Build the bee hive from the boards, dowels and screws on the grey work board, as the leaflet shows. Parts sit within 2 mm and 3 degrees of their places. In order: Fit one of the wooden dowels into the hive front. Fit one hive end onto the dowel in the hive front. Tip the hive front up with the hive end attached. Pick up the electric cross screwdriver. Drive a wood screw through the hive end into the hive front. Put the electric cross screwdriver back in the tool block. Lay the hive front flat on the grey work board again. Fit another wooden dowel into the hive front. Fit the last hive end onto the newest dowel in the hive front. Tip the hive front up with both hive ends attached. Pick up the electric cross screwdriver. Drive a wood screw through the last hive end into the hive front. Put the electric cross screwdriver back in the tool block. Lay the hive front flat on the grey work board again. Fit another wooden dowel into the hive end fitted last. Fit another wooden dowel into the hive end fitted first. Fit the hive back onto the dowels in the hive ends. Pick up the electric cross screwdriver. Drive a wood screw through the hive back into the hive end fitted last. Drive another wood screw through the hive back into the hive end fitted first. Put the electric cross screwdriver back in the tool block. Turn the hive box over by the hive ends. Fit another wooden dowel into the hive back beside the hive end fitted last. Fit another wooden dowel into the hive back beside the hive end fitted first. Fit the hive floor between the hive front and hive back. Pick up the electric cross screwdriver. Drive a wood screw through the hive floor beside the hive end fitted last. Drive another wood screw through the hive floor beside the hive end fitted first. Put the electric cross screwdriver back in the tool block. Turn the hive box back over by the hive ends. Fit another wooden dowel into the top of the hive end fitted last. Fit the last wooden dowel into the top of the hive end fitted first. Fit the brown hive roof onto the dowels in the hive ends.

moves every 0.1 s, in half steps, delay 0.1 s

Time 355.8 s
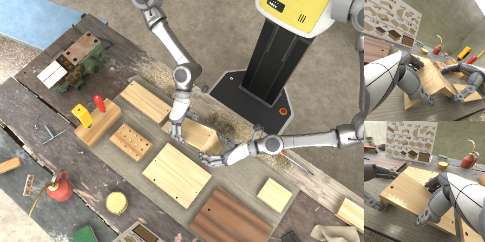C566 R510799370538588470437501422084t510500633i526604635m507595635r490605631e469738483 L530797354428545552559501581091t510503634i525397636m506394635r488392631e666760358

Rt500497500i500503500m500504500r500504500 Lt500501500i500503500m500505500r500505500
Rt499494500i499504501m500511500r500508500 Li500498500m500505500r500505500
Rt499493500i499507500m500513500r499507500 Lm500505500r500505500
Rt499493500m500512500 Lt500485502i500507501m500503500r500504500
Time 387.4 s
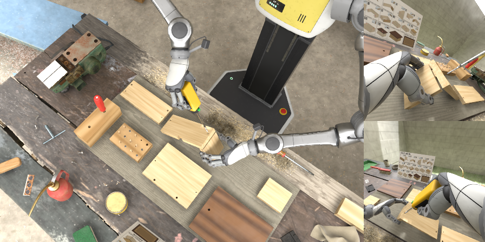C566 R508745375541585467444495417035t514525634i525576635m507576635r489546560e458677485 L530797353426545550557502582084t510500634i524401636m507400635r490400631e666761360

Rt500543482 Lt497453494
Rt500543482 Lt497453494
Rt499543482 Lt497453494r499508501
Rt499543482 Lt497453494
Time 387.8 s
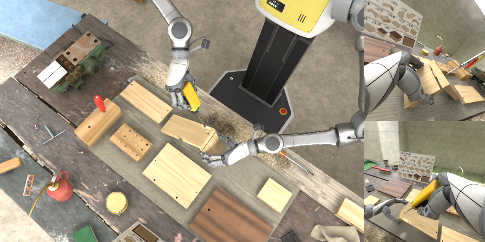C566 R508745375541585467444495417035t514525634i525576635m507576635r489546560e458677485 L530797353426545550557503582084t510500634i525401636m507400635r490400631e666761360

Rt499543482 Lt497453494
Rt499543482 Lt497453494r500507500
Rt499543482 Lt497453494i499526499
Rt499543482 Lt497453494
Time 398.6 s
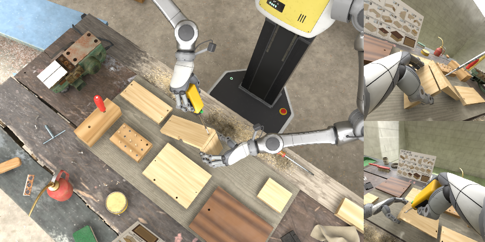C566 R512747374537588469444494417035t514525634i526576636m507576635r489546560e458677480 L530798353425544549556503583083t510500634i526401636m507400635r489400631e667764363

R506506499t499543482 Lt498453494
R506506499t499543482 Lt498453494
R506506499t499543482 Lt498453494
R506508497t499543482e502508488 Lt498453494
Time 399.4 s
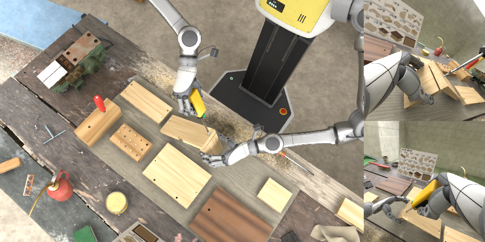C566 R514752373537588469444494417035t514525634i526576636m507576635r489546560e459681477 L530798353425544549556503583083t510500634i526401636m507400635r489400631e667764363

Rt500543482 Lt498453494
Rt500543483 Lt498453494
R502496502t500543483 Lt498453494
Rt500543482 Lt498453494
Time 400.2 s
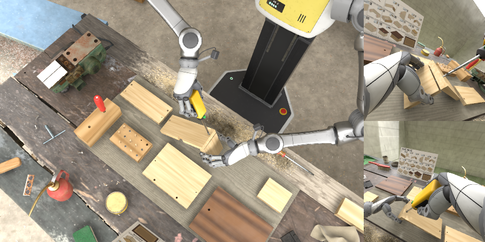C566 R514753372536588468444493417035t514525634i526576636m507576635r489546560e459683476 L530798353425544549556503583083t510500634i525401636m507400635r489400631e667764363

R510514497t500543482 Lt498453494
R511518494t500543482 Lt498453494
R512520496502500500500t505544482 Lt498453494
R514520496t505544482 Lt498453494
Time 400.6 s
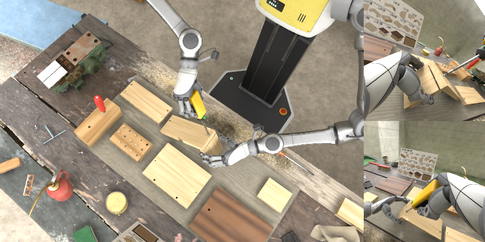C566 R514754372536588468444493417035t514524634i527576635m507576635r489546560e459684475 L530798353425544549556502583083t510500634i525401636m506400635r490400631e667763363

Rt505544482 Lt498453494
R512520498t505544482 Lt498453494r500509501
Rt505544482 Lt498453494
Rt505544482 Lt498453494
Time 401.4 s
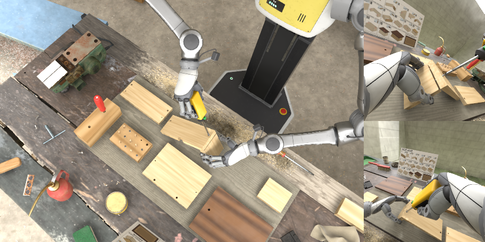C566 R514754371536587468444492417035t514525634i527576635m508576635r489546560e459685475 L530798353425544549556502583083t510500634i524400636m506400635r489400631e667763362

R514524498t505544482 Lt498453494
R514524498t505544482m498479492 Lt497453494
R514524498t505544482 Lt497453494
R514524498t505544482 Lt497453494
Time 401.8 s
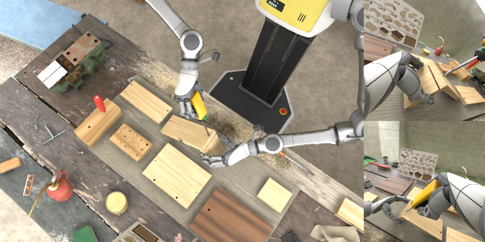C566 R515755372536587467444492417035t514525634i527576635m507576635r489546560e459685475 L530798353425544549556502583083t510500634i524400636m506400635r489400631e667763362

R514524498t505544482 Lt497453494
R514524498t505543482 Lt497453494
R514524498t505543482 Lt497453494
Rt505543482 Lt497453494
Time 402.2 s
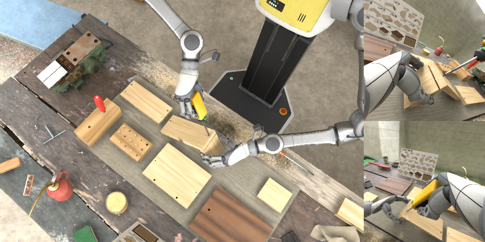C566 R515755372536587467444492417035t514525634i527576635m507576635r489546560e459686475 L530798353425544549556502583083t510500634i524400636m506400635r489400631e667763362

Rt505543482 Lt497453494
Rt505543482 Lt497453494
R512522498t505543482 Lt496453494
R512522498t505543482 Lt496453494
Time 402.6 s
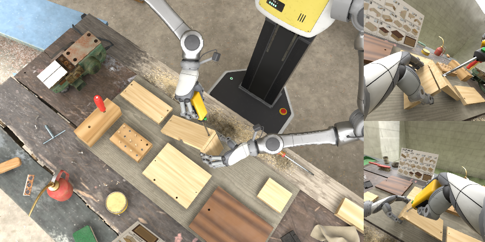C566 R515756372536587467444492417035t514525634i527576635m507577635r489546560e459686475 L530798353425544549556502583083t510500634i524400636m506400635r489400631e667763362

R512524498t505543482 Lt496453494i500527499
R514524498t505543482 Lt496453494
R514524498t505543482 Lt496453494
Rt505543482 Lt496453494
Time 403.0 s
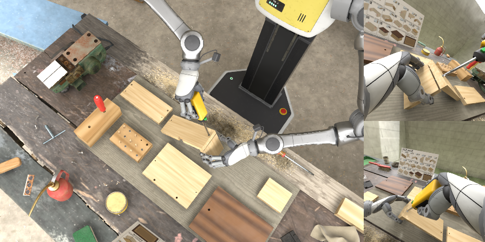C566 R515756372536587467444492417035t514525634i527576635m507577635r489546560e459687474 L530798353425544549556502583083t510500634i525400636m506400635r489400631e667763362

R512526498t505543482 Lt496453494
R512526500t505543482 Lt496453494
R514526500t505543482 Lt496453494
R514526498t505543482 Lt496453494
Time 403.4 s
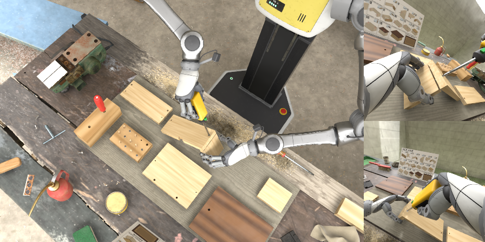C566 R515756372536587467445491417035t514525633i527576635m507577635r489546560e459687475 L530798353425544549556502583083t510500634i525400636m506400635r489400631e667763362

Rt505543482 Lt496453494
Rt505543482 Lt495453494r501508500
Rt505543482 Lt495453494
Rt505543482 Lt495453494
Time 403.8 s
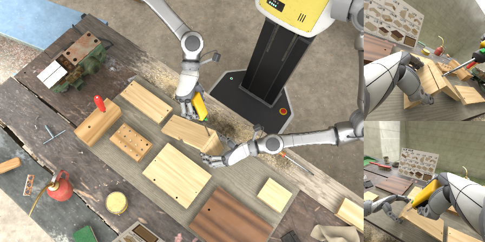C566 R516757372536587467445491417035t514525633i527576635m507577635r489546560e459688475 L530798353425544550556502583083t510500634i525401636m506400635r489400631e667763362

Rt505543482 Lt495453494
R512524498t505543482 Lt495453494
R512526498t505543482 Lt495453494
Rt505543482 Lt495453494
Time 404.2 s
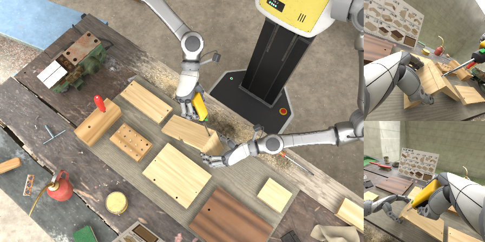C566 R516757371536587467445491417035t514525633i527576635m507577635r489546560e459688474 L530798353425544550556502583083t510500634i525401636m506400635r489400631e667763362

R512526498t505543482 Lt495453494
R512526498t505543482 Lt495453494
R512528500t505543482 Lt495453494
Rt505543482 Lt495453494
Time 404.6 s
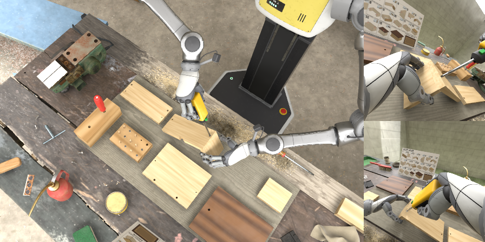C566 R516757372536587466445491417035t514525633i527575635m507577635r489546560e459689475 L530798353426544550556502583083t510500634i525401636m506400635r489399631e667762362

R512528498t505543482 Lt495453494
Rt505543482 Lt495453494
Rt505543482 Lt495453494
Rt505543482 Lt495453494
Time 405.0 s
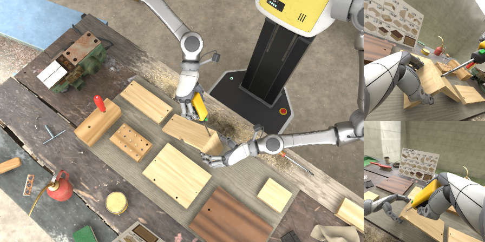C566 R516757372536587466445491417035t514525633i527576635m507577635r489546560e459689475 L530798353426544550557502582083t510500634i525401636m506400635r489399631e667762362

Rt505543482 Lt495453494
Rt505543482 Lt495453494
Rt505543482 Lt495453494
Rt505543482 Lt495453494
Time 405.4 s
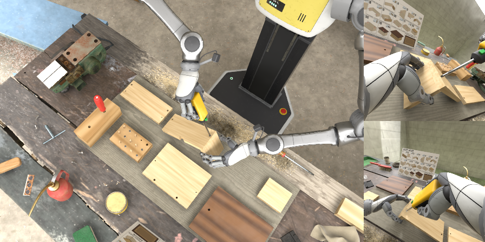C566 R516757372536587466445491417035t514525633i527575635m507577635r489546560e459689475 L530798353426544550557502582083t510500634i525401636m506400635r489399631e667762362

R508514503t505543482 Lt495453494
R503500508t505543482 Lt495453494
R497484508t505543482 Lt495453494
R492472513t505543482 Lt495452494i498525499
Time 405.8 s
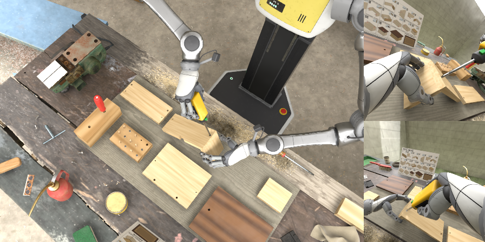C566 R515757372537587467445492417035t514525633i527576635m507577635r489546560e459688476 L530798353426544550557502582083t510501634i526402636m507400635r489400631e667763362

R492472513t505543482 Lt495452494i498525499
R495480509t505543482 Lt495452494
R499488504t505543482 Lt495452494
Rt505543482 Lt495452494
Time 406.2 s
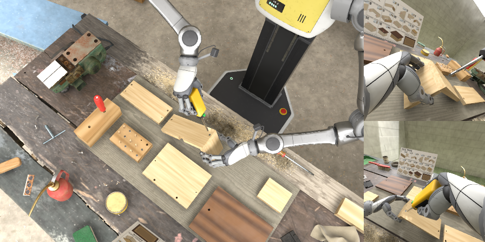C566 R514752374537588469444494417035t514525634i526576635m506577635r489546560e458683478 L530798353425544549556503583083t510501634i526401636m507400635r490400631e667763363

Rt505543482 Lt495452494
Rt505543482 L502498502t495452494
Rt505543482 Lt495452494
Rt504543482 Lt495452494
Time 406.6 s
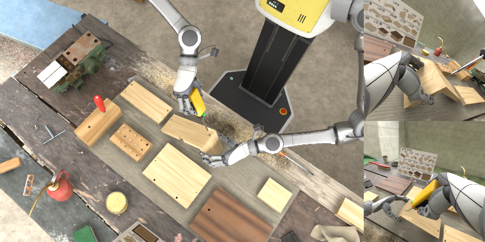C566 R514752374536588469444494417035t514525634i526576635m506577635r489546560e458683478 L530798353425544549556503583083t510501634i526401636m507400635r490400631e667764363

Rt504543482 Lt495452494
Rt504543482 Lt495452494
R500500502t504543482 Lt495452494
Rt504543482 Lt495452494
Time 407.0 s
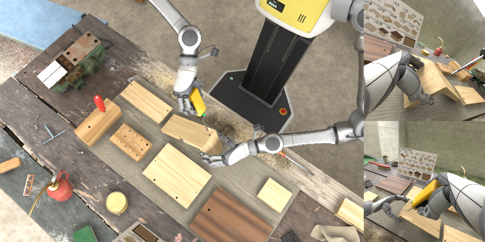C566 R514752374536588469444494417035t514525634i526576635m506577635r489546560e458683478 L530798353425544549556503583083t510501634i526401636m507400635r490400631e667764363

Rt504543482 Lt495452494
R503496504t504543482 Lt495452494
Rt504543482 Lt495452494
Rt504543482 Lt495452494
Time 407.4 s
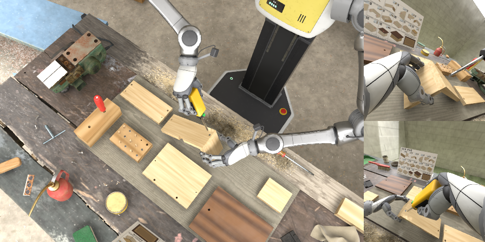C566 R514752374536588469444494417035t514525634i526576635m506577635r489546560e458683478 L530798353425544549556503583083t510501634i526401636m507400635r490400631e667764363

Rt504543482 Lt496452494
Rt504543482e500508500 Lt496452494
Rt504543482e499530506 Lt496452494
Rt503543482e498548512 Lt496452494
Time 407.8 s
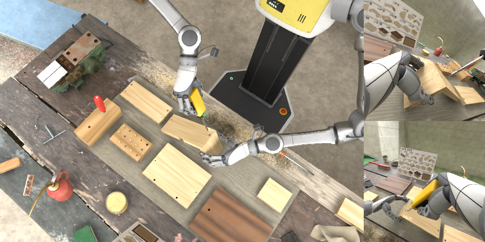C566 R514753374536588469444494417035t514525634i526576635m506577635r489546560e458684478 L530798353425544549556503583083t510500634i526401636m507400635r490400631e667764363

Rt503543482e498560512 Lt496452494
Rt503543482e500558512 Lt496452494
Rt503543482 Lt496452494
Rt503543482 Lt496452494
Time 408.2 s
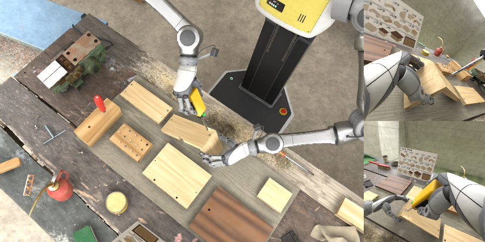C566 R514753374537588469444494417035t514525634i526576635m506577635r489546560e458695482 L530798353425544549556503583083t510500634i526401636m507400635r490400631e667764363

Rt503543482 Lt496452494r499508500
Rt503543482 Lt496452494
Rt503543482 Lt496452494
Rt503543482 Lt496452494
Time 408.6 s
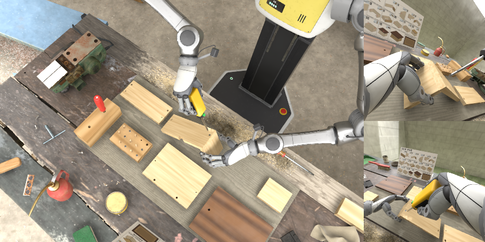C566 R514753374536588469444494417035t514525634i526576635m506577635r489546560e458696482 L530798353425544549556503583083t510501634i526401636m507400635r489400631e667764363

Rt503543482 Lt497455495i498524499m500513498
R484490504500502502500t503543482 Lt497478500i499512500m500506499r500504500
R456478506503502504500t503543482 Lt500501500i501500500m500500501r500499500
R430478505505502507500t502543482 Li500499500m500499500
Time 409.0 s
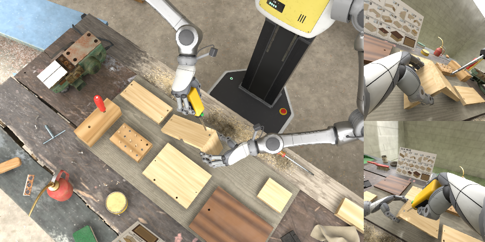C566 R509751374535589469444494418035t514525634i526576635m506577635r489546560e457693484 L530798353425544549556503583085t510502633i526401636m507400635r489399631e667764363

R412490504507502509500t502543482 Lr500499500
R403498501509504511500t502543482 Lt500499500i500499500m500499500r500499500
R401500499509504511500t502543482 Lt500500501i500499500m500498500r500498500
R401500497509504511500t502543482 Lt499504500i500495500m500494500r500494500
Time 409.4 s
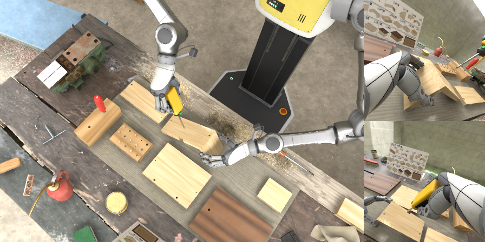C566 R488751374528593475442495418035t514525634i526576635m506577635r489546560e457685489 L530798353425544549556503583089t510504633i526398636m507398635r489398631e667764363

R401500499509504511500t502543482 Lt499507499i500490499m500491500r500491500
R401500499509504511500t502543482e503472494 L513492494t499506499m500492500r500492500
R403500499509504511500t502543482e503476490 L528482484t500503500i499495500r500495500
R403498497508504513500t502543482e504480481 L541476476
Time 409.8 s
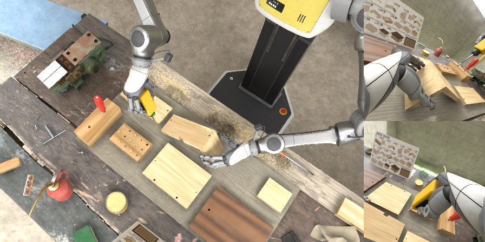C566 R466752374521596481441497420035t514525634i526576635m506577635r489546560e457680490 L532796352425544549556503583104t509511633i526388635m507389635r489389631e669762362

R403498499508504513500t502543482e504482481 L547472472498500498500
R403500499510504513500t502543482e505486473 L546472468494498489500
R403500499509504511500t502543482e504490469 L542472468489494477500
R403500497509504511500t501543482e504496467 L538474467484492472500
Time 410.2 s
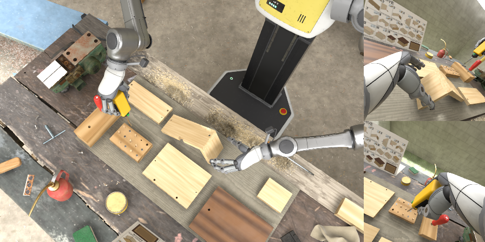C566 R446753374514598487439498421035t514525634i526576635m506577635r489546560e458677487 L541791346427550546555503584104t509510633i525390636m507389635r489388631e676754356

R401502499508504513500t501543482e505498461 L534476469484494468500
R403502499508504513500t501543482 L534476469484494468500
R403500499510504513500t501543482 L534476469484492468500
R415508499509504511500t501543482 L534476469484492468500
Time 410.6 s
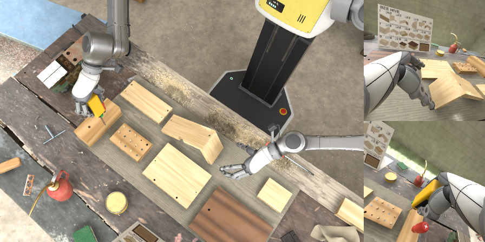C566 R424754373506600493437498422035t514525634i526576635m506577635r489546560e459675480 L549787338438570535549501587104t509510633i525390636m507389635r489388631e677729341

R435520498505504509500t501543482 L534478469483494466500e467396462
R462524501503504508500t501543482 L534478469483496466500e470404470
R486518504t501543482 L536476467481498466500e471414478
R500508502t501543482 L538476467482504468500e478424485
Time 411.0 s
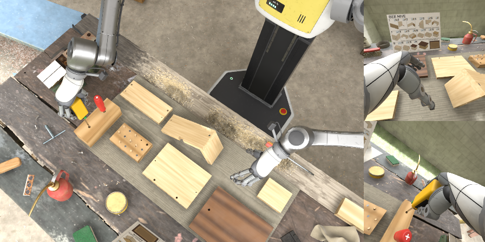C566 R411759373501600498436499423035t514525634i526576635m506577635r489546560e460679472 L557784330455586522545500589104t509510633i525390636m507389635r489388631e672707333

Rt501543482 L541474462482512470500e489428491
Rt501543482 L541474460482520474500e495430495
Rt501543482 L541474460483524478500
Rt501543482 L541476460483526478500
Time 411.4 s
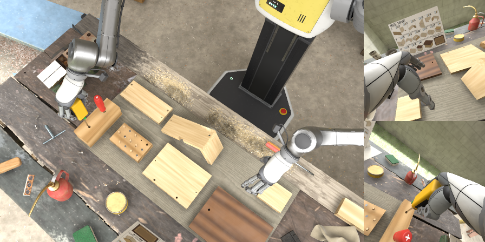C566 R411760373500600497436498424035t514525634i526576635m506577635r489546560e460680472 L566779321475596513554503584104t509510633i525390636m507389635r489388631e671692332

Rt500543482 L541476460485526478500
Rt500543482 L541476462485526480500
Rt500543482 L541476462485526480500
Rt500543482 L534480469488520483500e490458503
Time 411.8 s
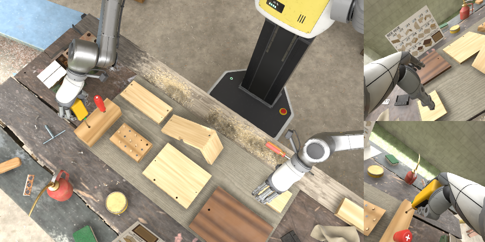C566 R411760372500600497435498424035t514525634i526576635m506577635r489546560e460680472 L577774311494600504572502569104t509510633i525390636m507389635r489388631e675677333

R503496504t500543482 L522486481491512489500
Rt500543482 L513494490495506495500
Rt500543482
Rt500543482
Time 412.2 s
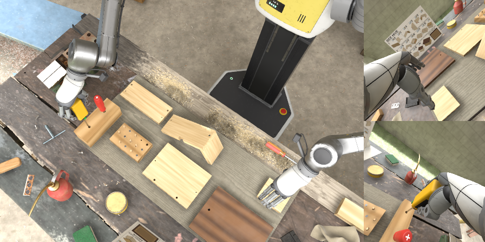C566 R411760373500600497435498424035t514525634i526576635m506577635r489546560e460680472 L580773307500600500576501565104t509510633i525390636m507389635r489388631e674674334

Rt500543482
Rt500543482
Rt500543483m500479492
Rt500543483
R504494503t499543483 L501498504
Rt499543482
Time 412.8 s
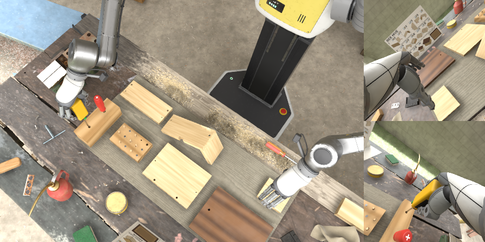C566 R411760373500600497435498424035t514525634i527576635m508577635r489546560e460680472 L580773307500600500576501565104t509510633i525390636m507389635r489388631e674673334

Rt499543482i496477493
Rt499543482
Rt499543482
R502496502t499543482
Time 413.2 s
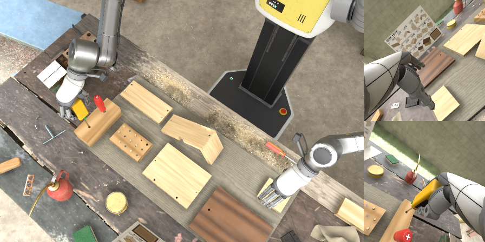C566 R411760373500600497435498424035t514525634i526576635m508577635r489546560e460680472 L580773308500600500576501565104t509510633i525390636m507389635r489388631e674673334

R500502502500498500500t499543482
R500506502t499543482
R503510504t499543482
R503512504t499543482
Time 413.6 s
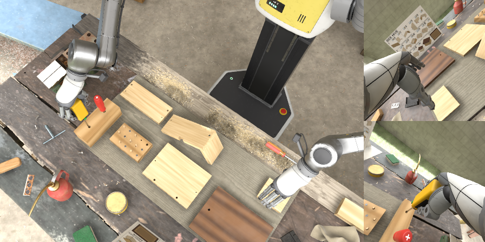C566 R411761373500600497436498423035t514525634i526576635m508577635r489546560e460681472 L580773308500600500576501565104t509510633i525390636m507389635r489388631e674674334

R502518502t499543482
R504526501t499543482
R504536501t499543482
R503550506t499543483
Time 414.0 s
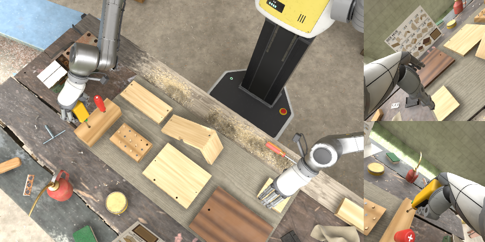C566 R411765372500600497436498423035t514525634i526576635m508577635r489546560e460683471 L580773308500600500576501565104t509510633i525390636m507389635r489388631e674673334

R501566506t505543482i497476492
R496562501t505543482m498478491e504534481
R498528502t505543482
R505508505t505543482
